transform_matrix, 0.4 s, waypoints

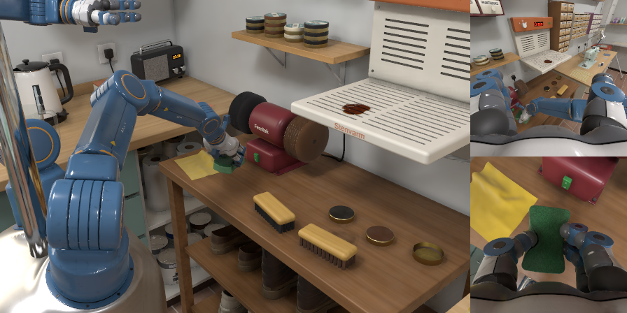R 600 231 923, 54 28 -80, 46 -89 0, 31, tips 0 -28 116, 15 24 117, -16 28 118. L 325 248 1382, 70 -71 -7, -71 -70 4, 115, tips 0 72 116, 15 -71 117, -15 -71 117. Camera -158 -858 1581, 52 73 -45, 80 -60 -4
right matrix: 0.706 0.462 0.537 0.600 0.366 -0.887 0.281 0.231 0.606 -0.002 -0.795 0.923; gripper: 0.031; thumb: 0.000 -0.028 0.116; index: 0.015 0.024 0.117; middle: -0.016 0.028 0.118
left matrix: 0.074 -0.712 0.698 0.325 -0.026 -0.702 -0.712 0.248 0.997 0.035 -0.070 1.382; gripper: 0.115; thumb: 0.000 0.072 0.116; index: 0.015 -0.071 0.117; middle: -0.015 -0.071 0.117

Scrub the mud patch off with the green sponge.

right matrix: 0.704 0.466 0.536 0.588 0.370 -0.885 0.284 0.197 0.607 -0.002 -0.795 1.001; gripper: 0.008; thumb: 0.000 -0.017 0.112; index: 0.015 0.017 0.114; middle: -0.015 0.017 0.114
left matrix: 0.074 -0.712 0.699 0.324 -0.026 -0.702 -0.712 0.247 0.997 0.034 -0.070 1.382
